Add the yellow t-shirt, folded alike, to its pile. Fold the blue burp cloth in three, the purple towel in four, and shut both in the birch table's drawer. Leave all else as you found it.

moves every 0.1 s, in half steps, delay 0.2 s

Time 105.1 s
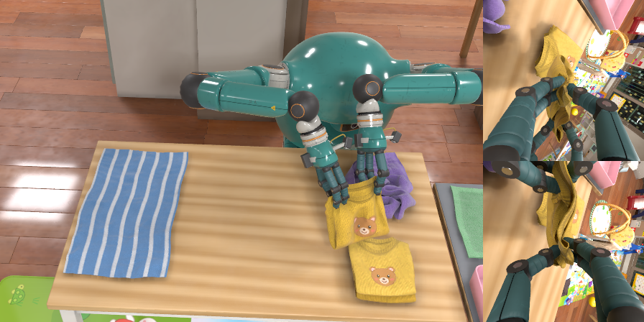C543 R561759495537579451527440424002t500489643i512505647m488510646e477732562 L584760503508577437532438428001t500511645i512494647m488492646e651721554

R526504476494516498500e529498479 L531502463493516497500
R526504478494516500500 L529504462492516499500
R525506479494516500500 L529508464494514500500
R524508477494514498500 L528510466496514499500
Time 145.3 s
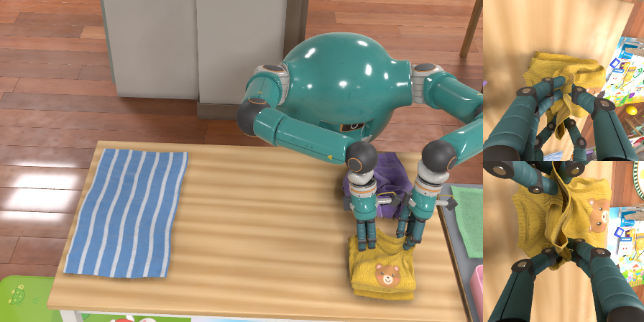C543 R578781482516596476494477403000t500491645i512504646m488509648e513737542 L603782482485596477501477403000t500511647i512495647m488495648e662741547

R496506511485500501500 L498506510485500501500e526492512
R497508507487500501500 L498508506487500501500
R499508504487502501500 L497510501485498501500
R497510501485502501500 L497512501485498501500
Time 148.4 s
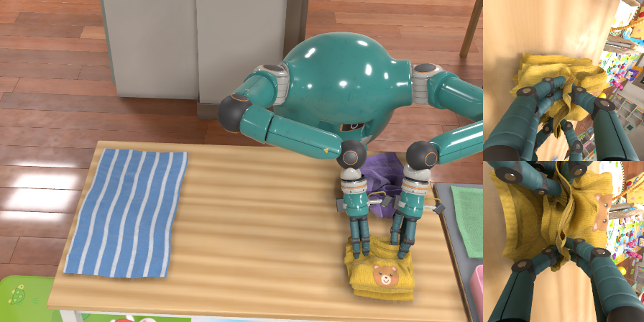C543 R577790483514583447492447415000t500492645i512505646m488510648e501737545 L601791482484584447504447415000t500511646i512496647m488495648e674743550

R501502509 L499502508
R500502511 L501502509
R500500511 L501500509
R500500506 L500500506
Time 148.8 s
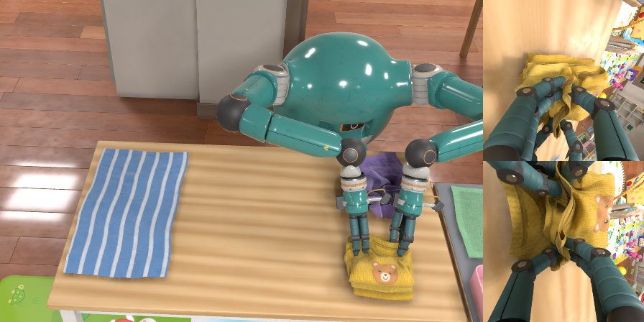C543 R577790485514583446492447416000t500492645i512505646m488510648e500736546 L601791484484584447504447415000t500511646i512496647m488495648e675743551

hold
hold
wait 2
R500496500 L500496500
R500488500 L501488498
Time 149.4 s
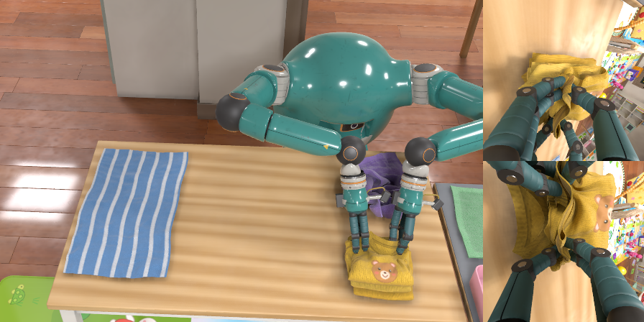C543 R577790487514583447492447415000t500492645i512505646m488510648e500736546 L601791485484584447504447415000t500511646i512496647m488495648e676743551

R499484497 L501484498
R499482497 L501482498
R500478496 L499478497
R500476496 L499476497
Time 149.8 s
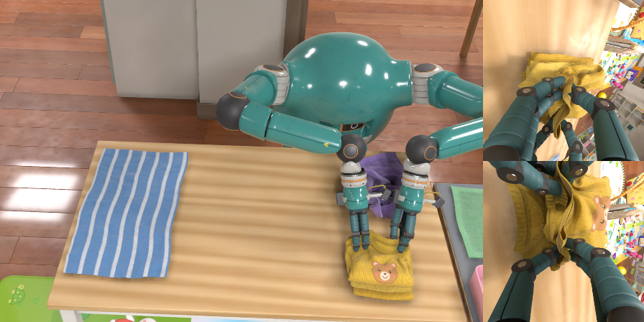C543 R577787486514584447492447415000t500492645i512505646m488510648e500736546 L601789485484584448504447415000t500510646i512496647m488495648e676742551

R500476496e502486505 L500476496e492484504
R500474496e504484506 L500476494
R500474494 L498472493
R501472492 L498472493
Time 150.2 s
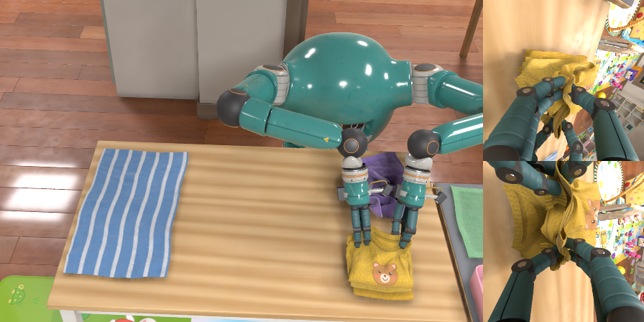C543 R577782485514583447492447415000t500492645i512504646m488510648e500734547 L601783484484584447504447415000t500510646i512496647m488495648e675740552

R500470489 L499470491
R500468487498500499500 L500468487498500499500
R500468483496500500500 L500468483
R499466480496500500500 L499466480496498500500
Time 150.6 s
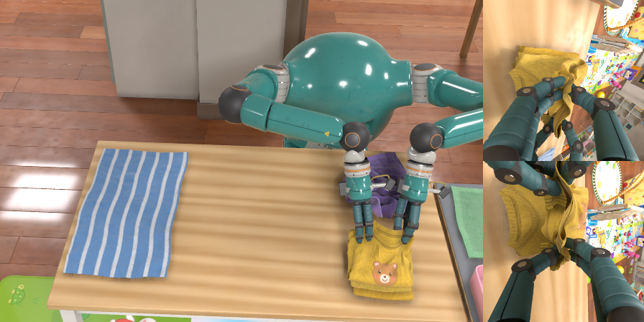C543 R577776484514583447492447415000t500492645i512504646m488510648e501731548 L601777482484584447504447415000t500510646i512496647m488495648e673737552

R500464478494500500500 L500466478494498500500
R500464478494500500500 L500464478494500500500
R499464480493500502500 L499462480494500500500
R498464482493500502500e509484505 L499462485493500502500
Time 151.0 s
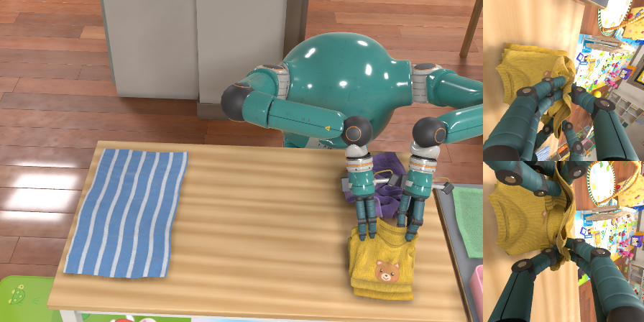C543 R577768479514581444492444417000t500492645i512504646m488510648e503730548 L600770478485582445504445417000t500510646i512496647m488495648e670735552

R499462487494500500500 L500462487493500502500
R500462489 L500462489494500500500
R499464491496500500500 L499464491
R501462492494500500500 L501462492496500500500
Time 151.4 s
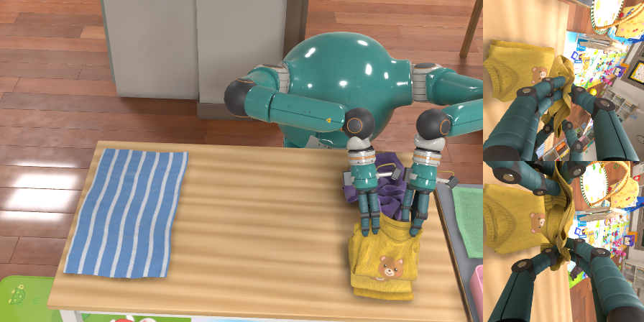C543 R576760476514579440492441420000t500492645i512505646m488510648e505727549 L600761474484579441504441419000t500510646i512496647m488495647e668732552

R500460494494500500500e510498497 L500460494494500500500
R500460496496500500500e510502495 L500462496
R499466497497500501500e508496501 L499466497496500500500
R500466500496500500500 L500466500
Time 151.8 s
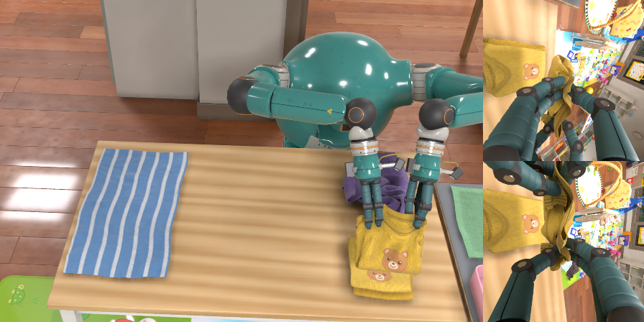C543 R576751474514577438492438422000t500492645i512505646m488510648e507726549 L600752473484577438504438421000t500510646i512496647m488495647e666730552

R501466503 L500466504496500500500
R500468504496500500500m500471483e508502495 L500468506
R500470504 L500470506
R500472506 L500472506497500501500
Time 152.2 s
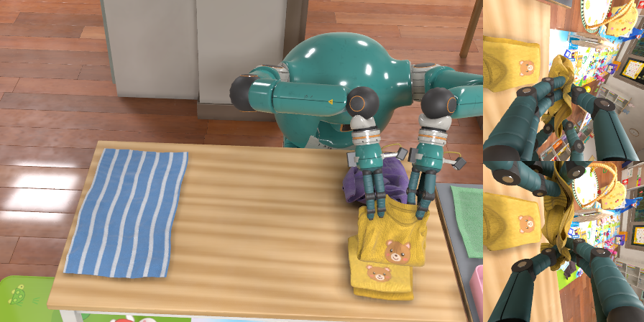C543 R576744474514575436492436423000t500492645i512504646m488510648e508724549 L600745473484576436504436423000t500510646i512496647m488496647e664727553

R501472509498500499500 L501474509
R501474509496500500500 L503472510498500499500
R500476511e503500499 L500474511498500499500
R500478511e503504497 L500478511
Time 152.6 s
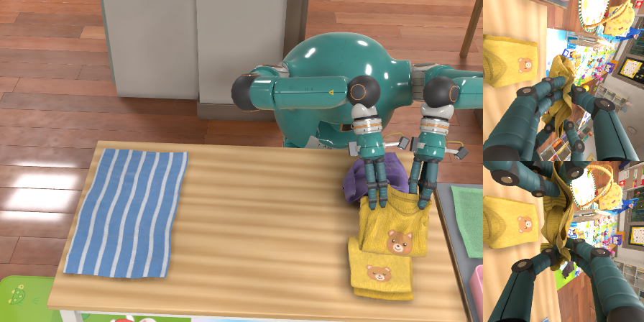C543 R576737476514574434492435425000t500492645i512505646m488510648e509724549 L600739475484575436504435424000t500510646i512496647m488496647e664725555

R500480511 L502482511497500501500
R500482511 L502482511
R500482511497500501500 L500482511498498499500
R501486509e502500501 L499486508e497502497
